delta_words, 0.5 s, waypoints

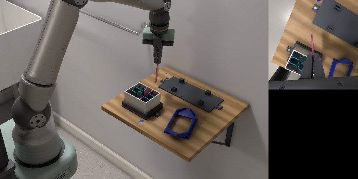R 86 729 1231, 0 100 0, 99 0 -16, 2. Base. Camera 899, 0 57 82, 100 0 0

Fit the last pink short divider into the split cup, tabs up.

R left 68 up 2 near 56 cw 33 close 2 B500500500
